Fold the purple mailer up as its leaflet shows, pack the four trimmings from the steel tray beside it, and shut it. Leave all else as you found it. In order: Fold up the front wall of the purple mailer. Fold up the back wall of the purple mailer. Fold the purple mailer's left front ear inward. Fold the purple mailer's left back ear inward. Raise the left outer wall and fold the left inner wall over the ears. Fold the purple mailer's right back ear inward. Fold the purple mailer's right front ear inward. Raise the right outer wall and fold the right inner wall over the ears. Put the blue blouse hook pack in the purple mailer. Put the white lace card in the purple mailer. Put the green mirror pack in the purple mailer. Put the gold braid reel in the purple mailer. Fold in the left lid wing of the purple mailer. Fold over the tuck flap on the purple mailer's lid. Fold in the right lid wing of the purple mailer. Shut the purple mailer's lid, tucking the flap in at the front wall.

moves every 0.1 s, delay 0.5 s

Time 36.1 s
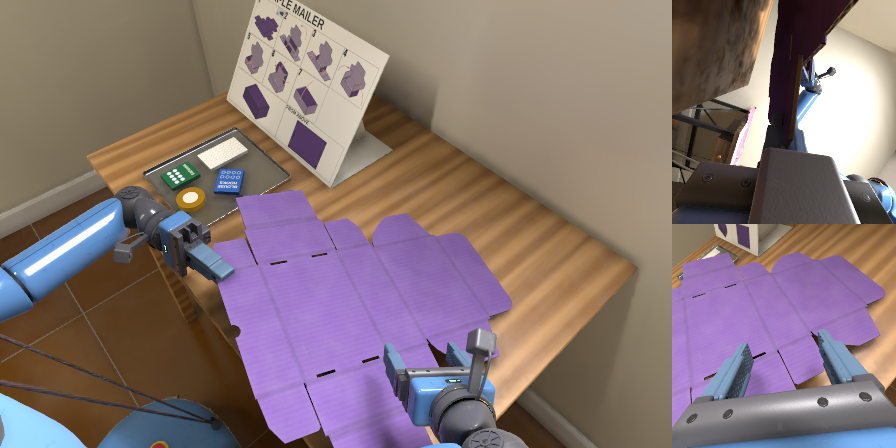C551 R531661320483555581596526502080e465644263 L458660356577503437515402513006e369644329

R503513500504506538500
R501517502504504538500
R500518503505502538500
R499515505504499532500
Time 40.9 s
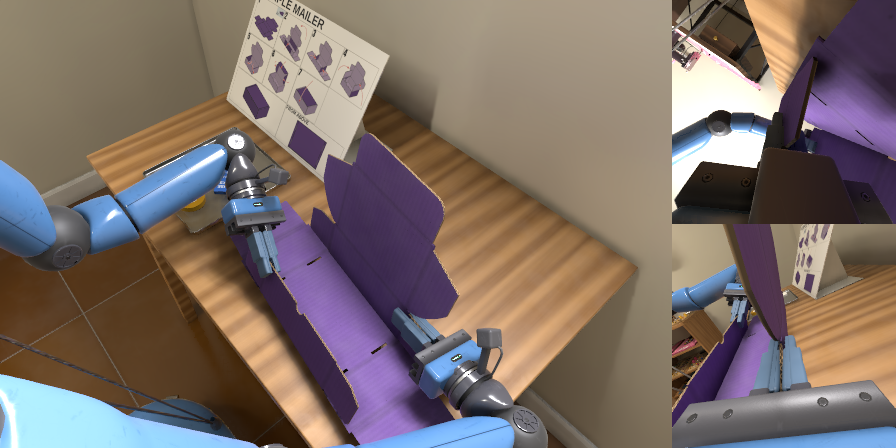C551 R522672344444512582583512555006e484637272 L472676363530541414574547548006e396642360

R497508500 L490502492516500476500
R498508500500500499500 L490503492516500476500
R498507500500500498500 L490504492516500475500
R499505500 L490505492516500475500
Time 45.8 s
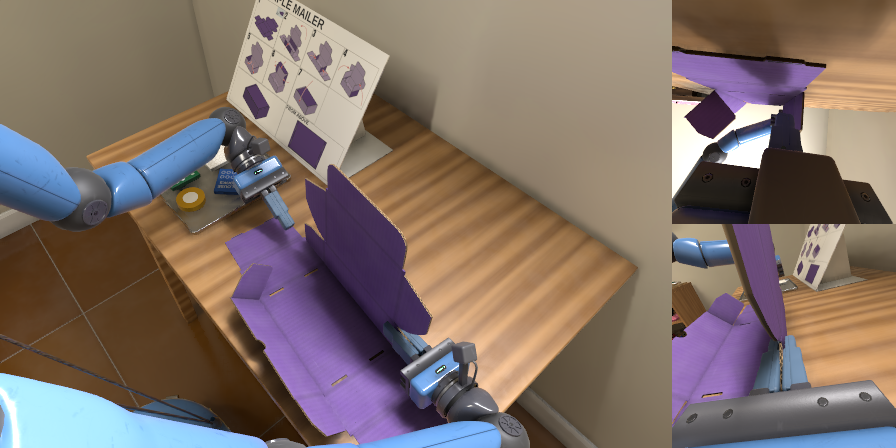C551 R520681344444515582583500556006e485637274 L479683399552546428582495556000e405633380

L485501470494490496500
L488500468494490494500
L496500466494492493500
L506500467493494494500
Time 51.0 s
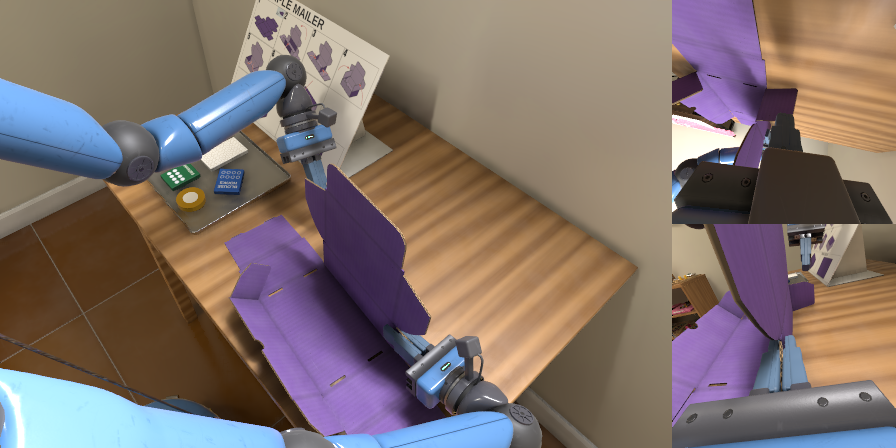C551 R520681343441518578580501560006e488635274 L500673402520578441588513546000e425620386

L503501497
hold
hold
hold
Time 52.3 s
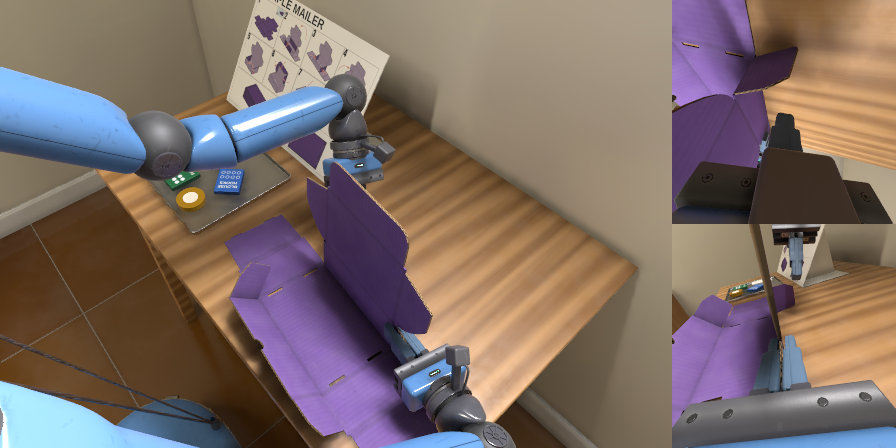C551 R521681343455519587589502546006e477640270 L509674389512582444588517544000e435616379

L491518499493496502500
L486511508493497498500
L483504516493498494500
R500502500 L482501518493498488500
L482501516492498483500
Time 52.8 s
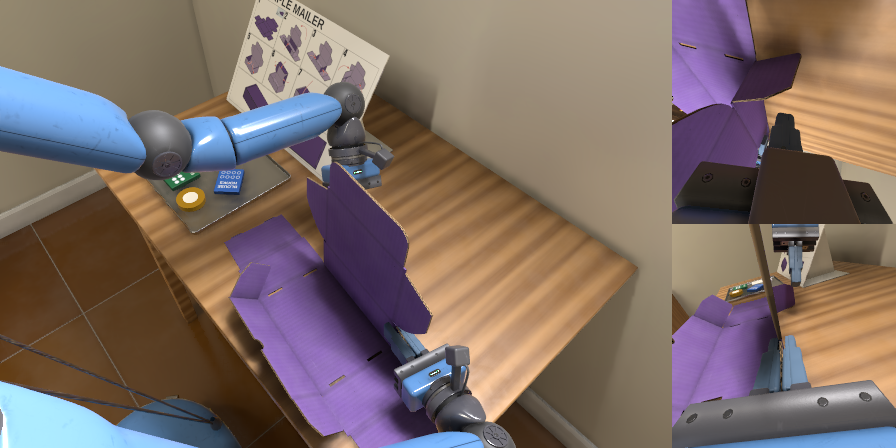C551 R521681343455519587589502546006e477640270 L508681387512579440586522546000e436615380

L479501511493496483500
L477500506496493485500
L476501499496492486500
L476500494494491487500
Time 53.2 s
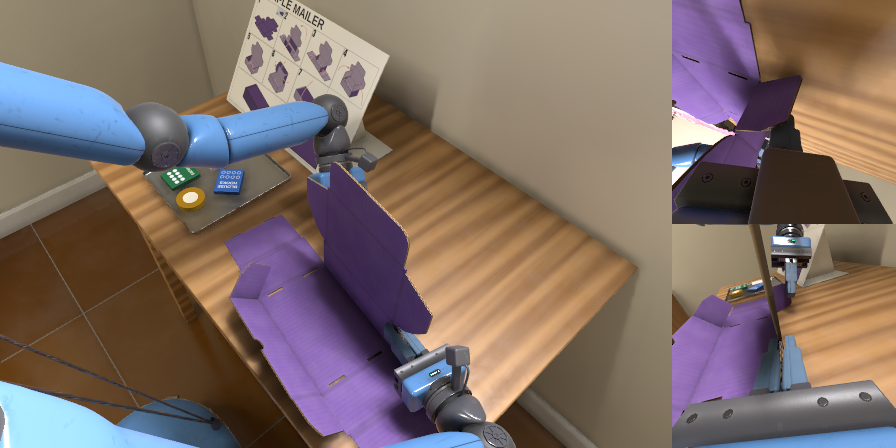C551 R521681343455519587589502546006e477640270 L502684392519572433585522547000e429618385

L477500491491490489500
L479500488489490491500
L485500484490492493500
L491500481493493495500
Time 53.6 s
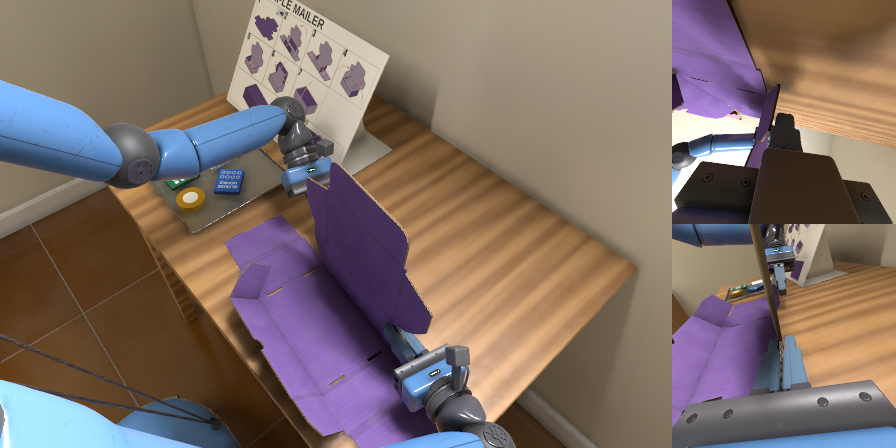C551 R521681343455519587589502546006e477640270 L492684396541558430585504553000e413630380

R499502499498496497500 L498500480495494496500
R499502499498491497500 L503500479495495496500
R499503500497488498500 L507500480496496496500
R499503500497487498500 L510501482497497497500
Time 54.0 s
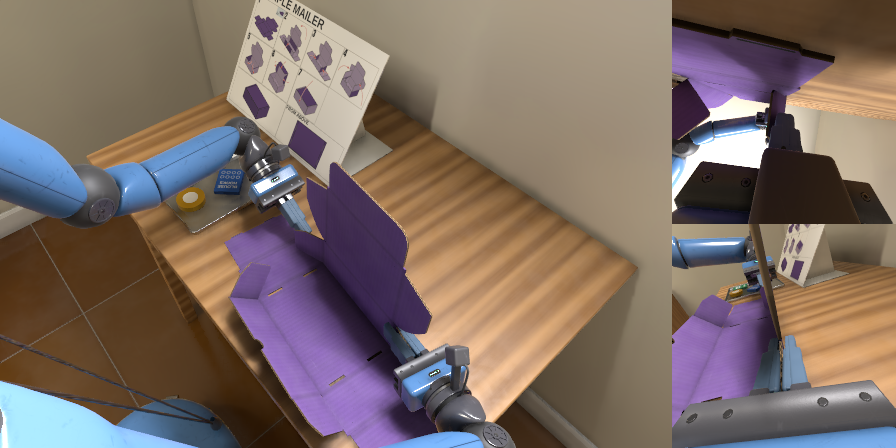C551 R521681343455519587589502546006e477640270 L482684390561539431575499566000e399639370

R499503500497489498500 L514501485497498497500
R499502500497492497500 L517500488497498498500
R499502500497495497500 L519499492499498499500
L519499496
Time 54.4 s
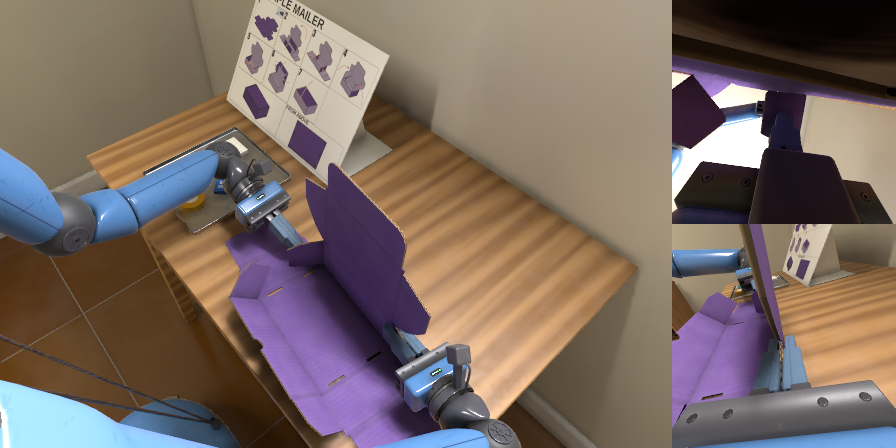C551 R520681343447519583584501553006e483638272 L482684382568531433570500571000e394642362

L511500498
L503500499
hold
hold
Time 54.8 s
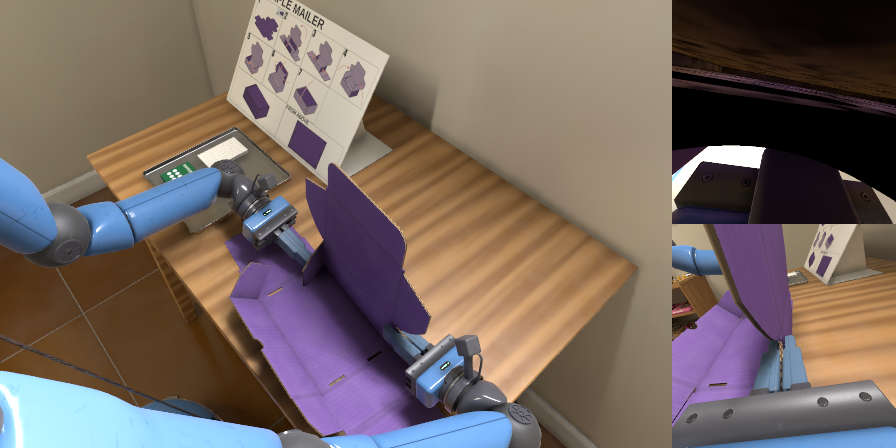C551 R520681343436519574576501565006e490634276 L490684376571526435567500574000e395642360

hold
hold
L493497509
L484493517
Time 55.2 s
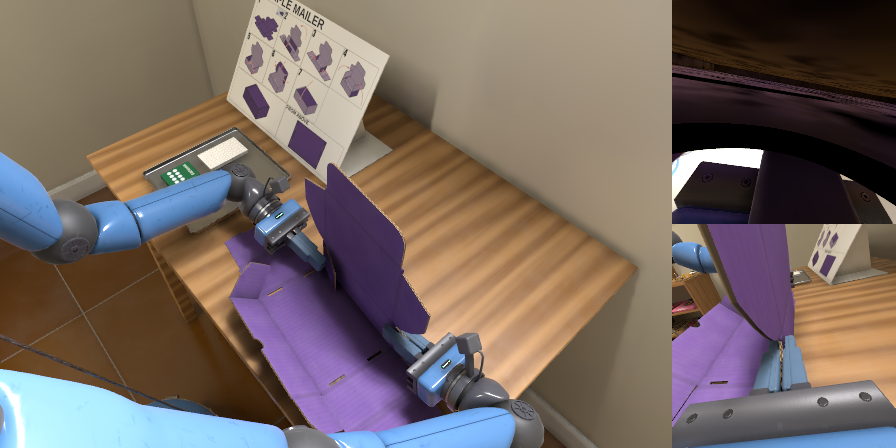C551 R520681343435519574575501566006e491634276 L493684375572526435567500574000e397642361

L476491521500499500500
L470490521501499502500
L462489519505499506500
L456489518508499510540
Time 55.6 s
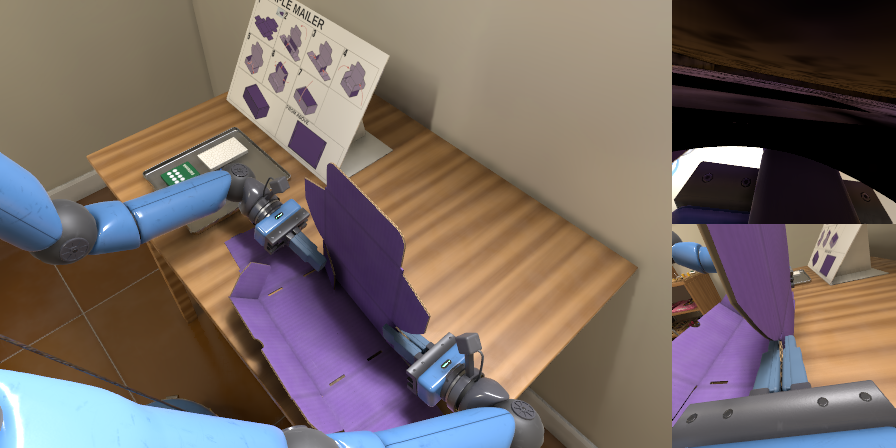C551 R520681343435519574575501566006e490634276 L492684375571526435567500574000e396642361

L454493521509498511540
L455497524509498511540
R500502500499500499500 L454499525509498512540
R500500499500500500500 L454501522509498512540
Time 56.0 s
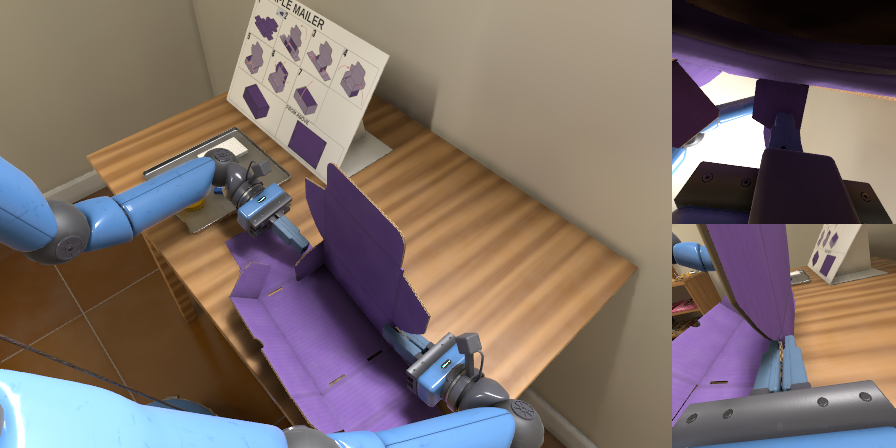C551 R520681343435519574575501566006e491634276 L481680385572529437566500575000e390643360

R501497499502500501500 L453505512509499511540
R501495498504500502500 L455510501508499509540
R501494498505500503500 L466517495505499506531
R501494498506500503500 L479523494503500504500
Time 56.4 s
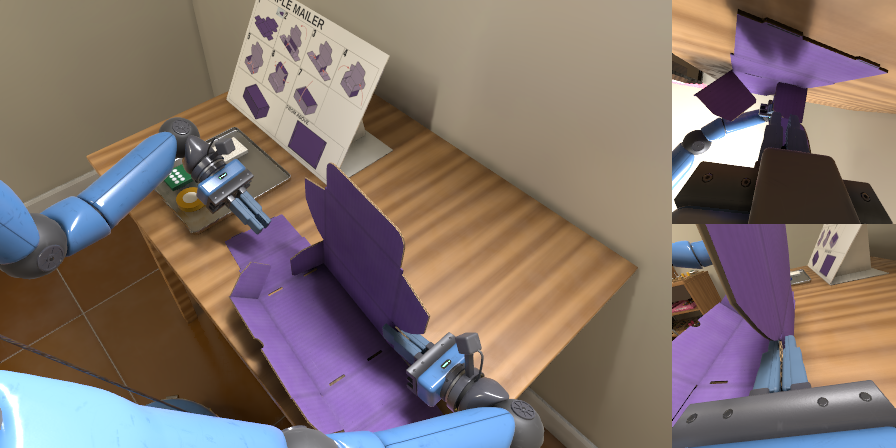C551 R520681343435519574576501566006e491634276 L458677396566551446563500578030e384644356

R501495499505500503500 L491524494
R501497500503500502500 L500520494
R500498500 L502512496
hold
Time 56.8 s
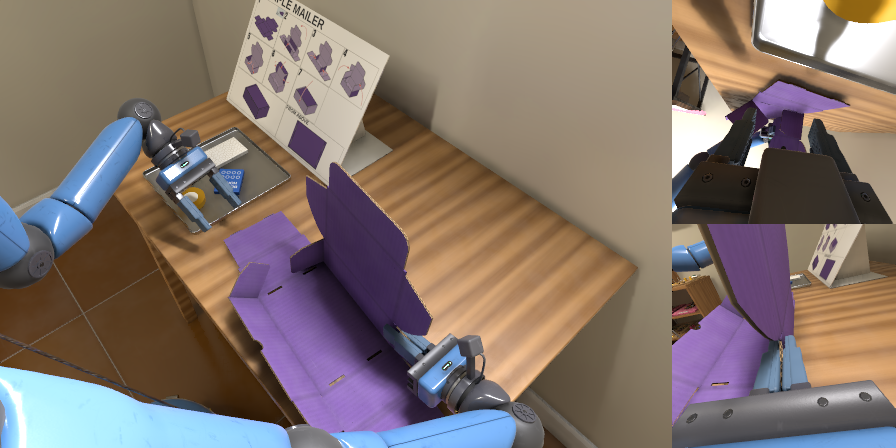C551 R520680342435514575576500565006e492633276 L441680399561564453561500579081e380645349

hold
hold
hold
L506500490500499500500
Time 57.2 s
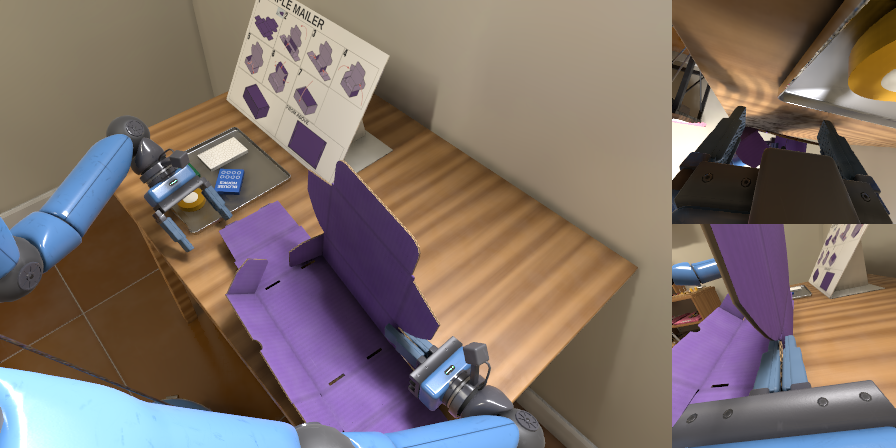C551 R521678342435508575576500565006e494632276 L437690396559567454561500579090e379645347

R500500500 L511500481
R499502501499499498500 L513498477500499500500
R498504503497499497500 L513495477501499500500
R497505505495499496500 L511488479505500498500
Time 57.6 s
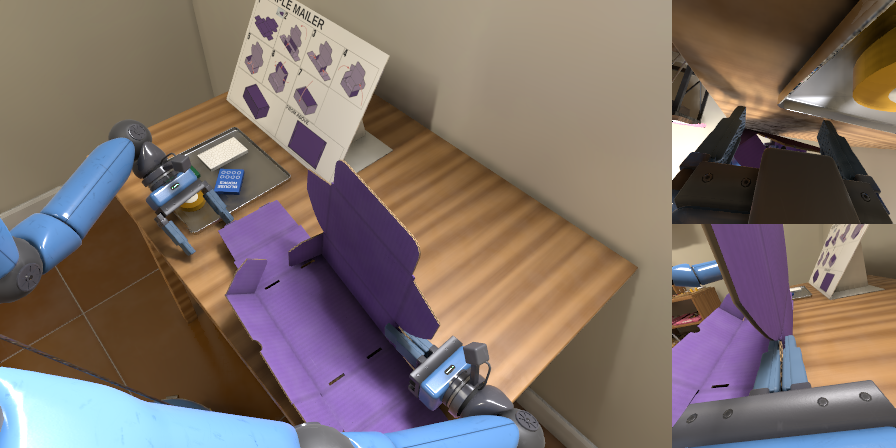C551 R520678342435508575576500565006e494632276 L437690396559567454562500579090e379645347

R496506506494499496500 L510482481508500496500
R497506505495499496500 L509482481510498493500
R498505504496500496500 L509484479512497490500
L510487477513496488500
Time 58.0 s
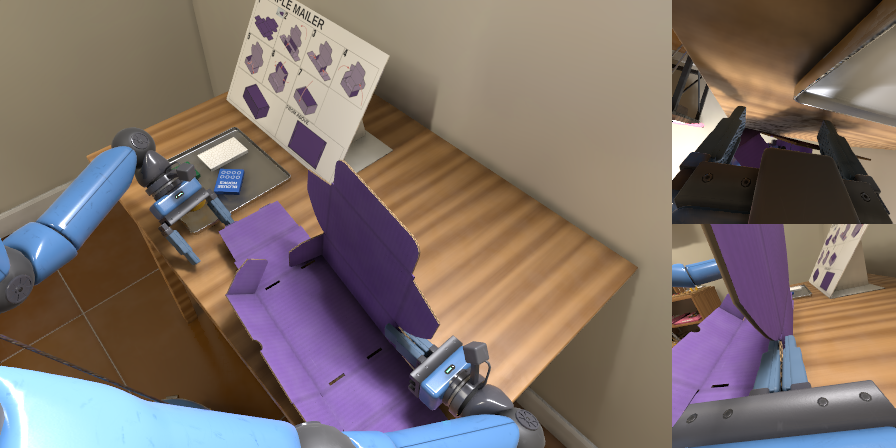C551 R521679342434512575575500566006e493632276 L443689387559567456560499580090e377645339

L511490476512495487500
L512494477512493488500
L514497478511491489500
L515499480509490492500
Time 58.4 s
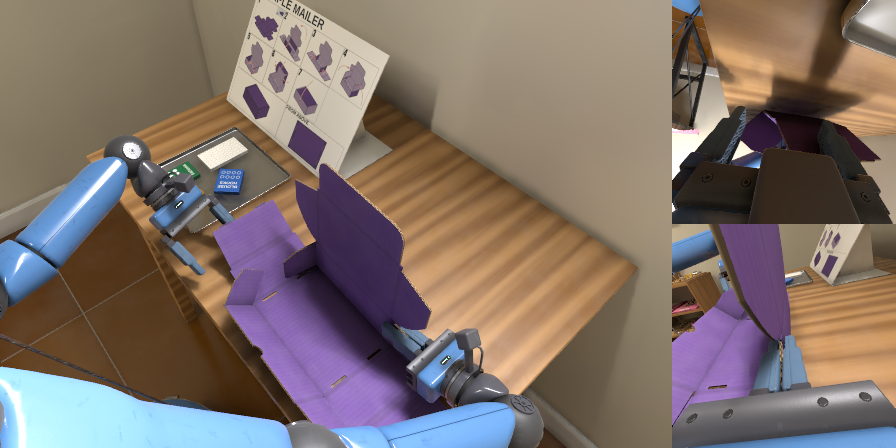C551 R519681345434519573574501567006e491633277 L447682378567567468557481580090e369643327

L516499484506492494500
L520496494503497498500
L525494504501500502500
L527492509500503504500
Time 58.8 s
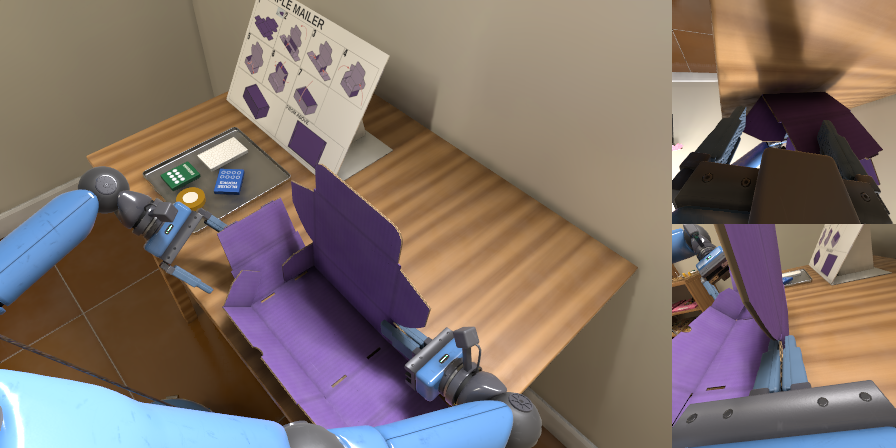C551 R519681345435519573575501567006e491633277 L452679369579560485545460580090e354637314

L527492508500505506500
L525494500504505510500
L522497491509505515489
L517501486512506521500
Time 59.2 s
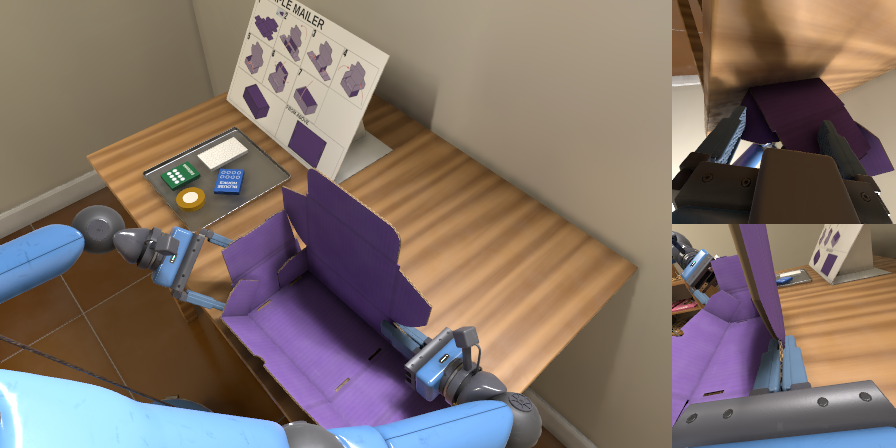C551 R519681345435520573575501566006e491633277 L461677364583556497536451579090e347637322

L512505484512508525480
L508511487510507529500
L502516492509506531481
L497519496509505530500
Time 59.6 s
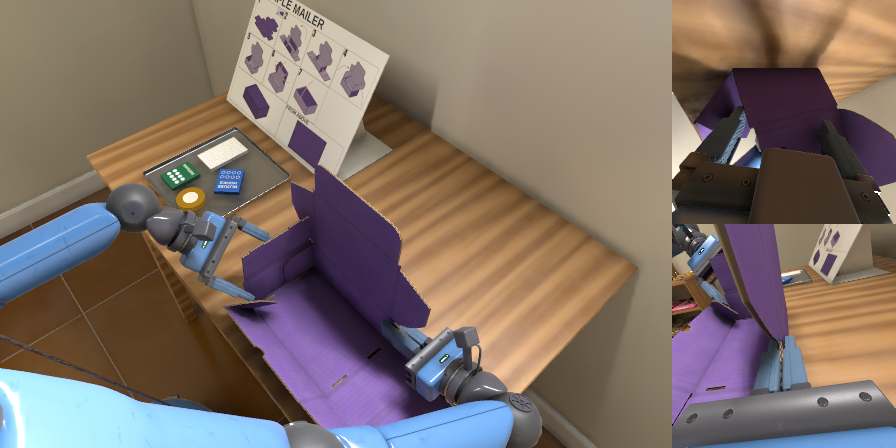C551 R519681345435520573575501566006e491633277 L471675365575566494547453575090e357642333

L493522498508505527507
L488521501505514520500
R499503502 L485518504501525514513
L486513509500529510500
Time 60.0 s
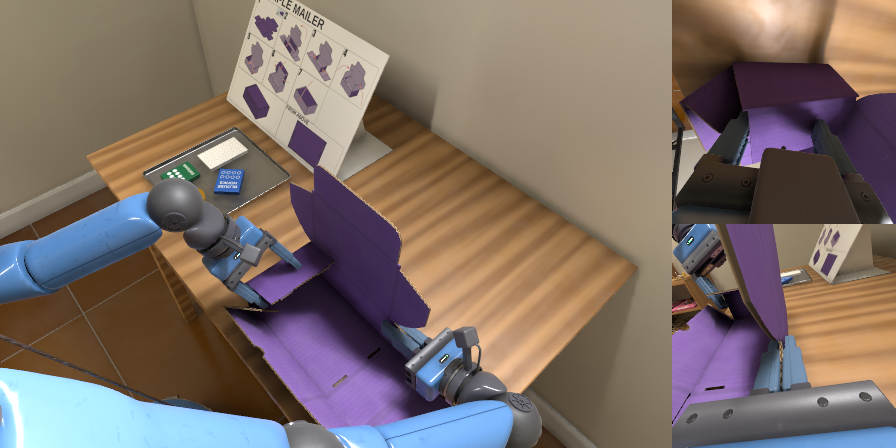C551 R520681345435520573575503566006e491633277 L475677360544590503570464561068e376645343

L488509511501531507500
L492506513503532506500
L495504514504531505497
L500504513504531505500
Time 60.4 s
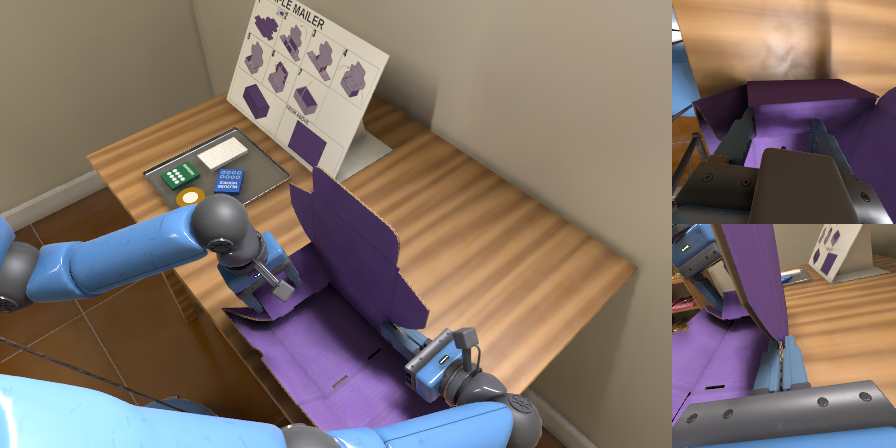C551 R519681344435520573575499567006e490633277 L471683359517598513590479538078e384645344

L504505512504531505489
L508505512504531505500
L511506512504531505489
L514509511503531505500
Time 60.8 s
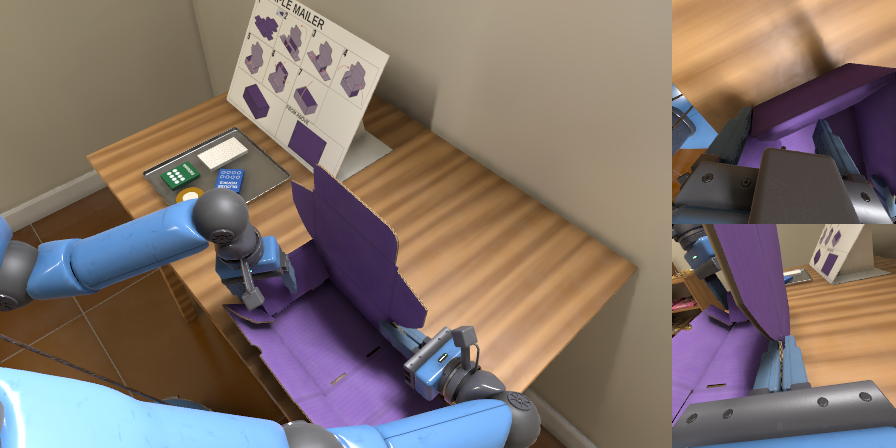C551 R519681345435520573574500567006e490633277 L469684364516598511598485491078e383645344

L515512509502529506494
L513514506501522506500
L509513504500515505500
L502507506499508503500
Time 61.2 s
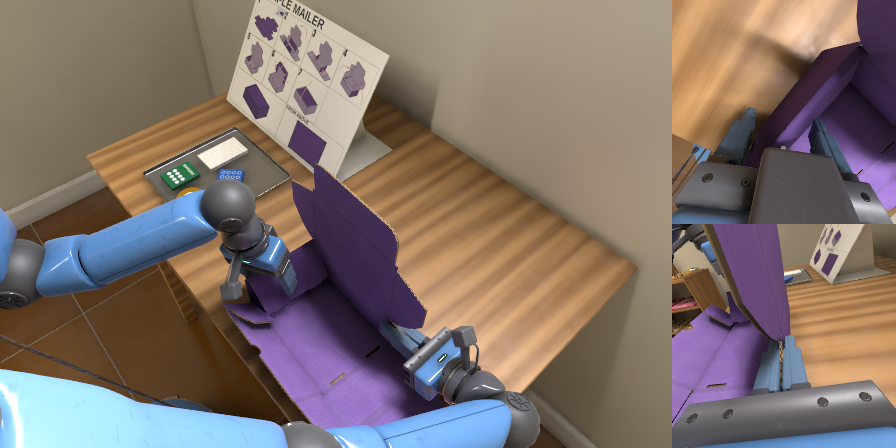C551 R519681345435520573574500567006e490633277 L472686368515598510586492450060e388645346

L496500508500502501460
L495497506500499500460
L496497502500499500463
L498497500501500501500
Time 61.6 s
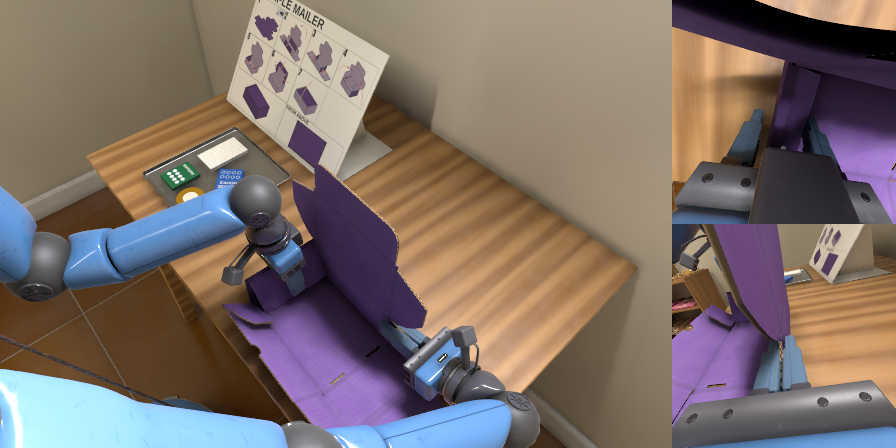C551 R519681345435520573575500567006e490633277 L478691371510599507561499421050e396644348

hold
L501497499
hold
hold
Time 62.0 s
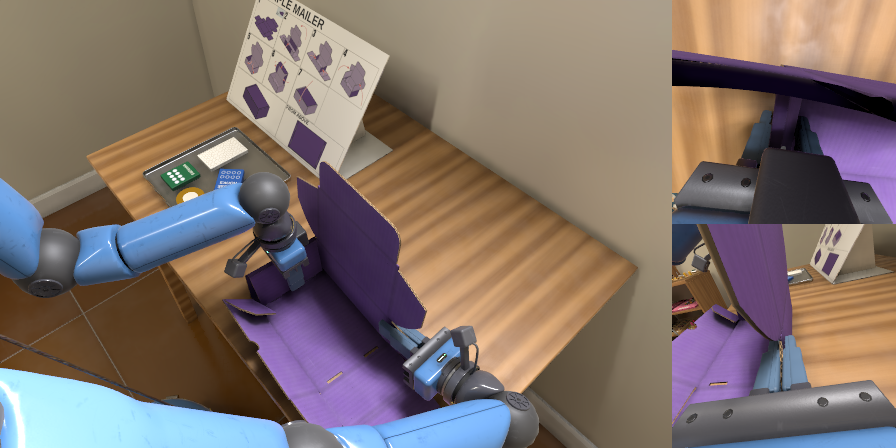C551 R519681345434520573575502567006e491633277 L477691374509599505558498419018e395644348

hold
hold
hold
R501502501498503497500 L500498499500501499517
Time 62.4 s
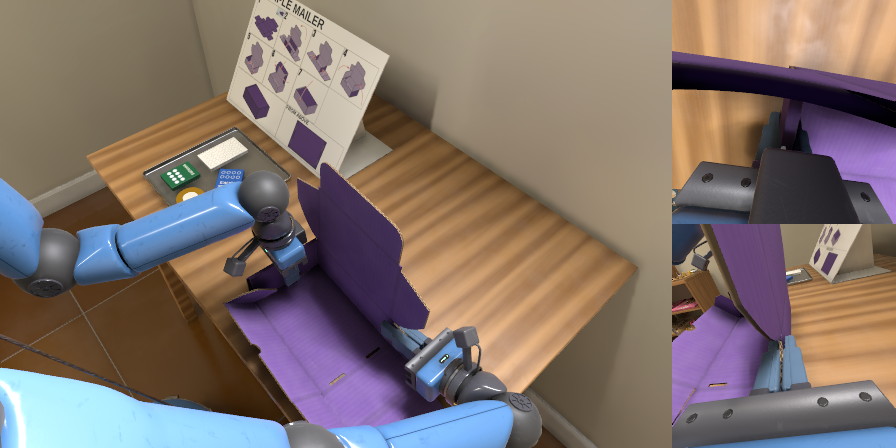C551 R519681345434520573575502567006e491633277 L477691374508600506559500419012e396644348

R501502501498506498500 L500498498500499499537
R500502501498509498500 L500496497
R501501501498510498500 L501495496
R501501501498510498500 L500495496
